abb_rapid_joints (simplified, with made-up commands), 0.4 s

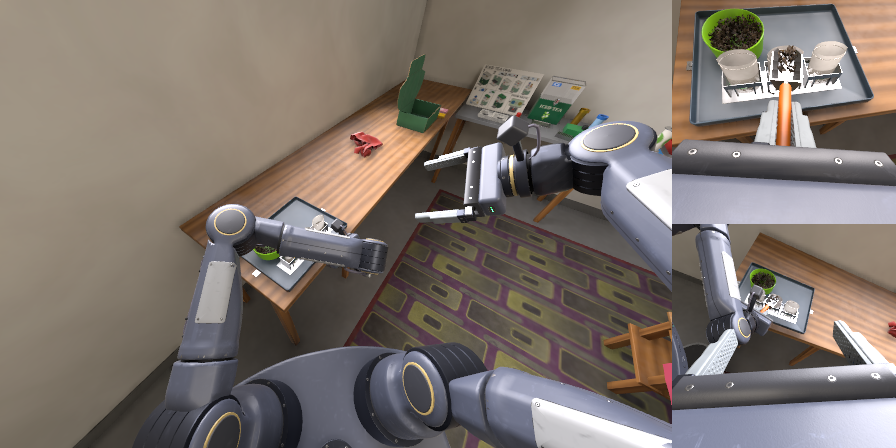R joints 0 -24 -14 106 26 70 84, 348 -230 434, 53 61 -59, 84 -43 33, 110. L joints -14 79 57 97 68 -113 131, 461 -40 129, 65 41 -64, 53 -85 -1, 13. Torso joints 486. Base. Camera 48 9 719, 64 -12 -76, -17 -98 1
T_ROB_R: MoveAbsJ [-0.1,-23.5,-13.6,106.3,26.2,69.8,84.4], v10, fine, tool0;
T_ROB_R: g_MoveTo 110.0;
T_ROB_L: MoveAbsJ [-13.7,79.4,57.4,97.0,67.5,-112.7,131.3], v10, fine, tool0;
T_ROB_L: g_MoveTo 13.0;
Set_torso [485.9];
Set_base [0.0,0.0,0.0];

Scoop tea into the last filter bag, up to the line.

T_ROB_R: MoveAbsJ [-0.1,-23.5,-13.7,106.4,26.3,69.8,84.2], v10, fine, tool0;
T_ROB_L: MoveAbsJ [-9.3,71.3,61.1,92.1,83.2,-101.5,122.7], v100, fine, tool0;
T_ROB_L: g_MoveTo 0.1;
Set_base [0.1,-0.2,0.0];
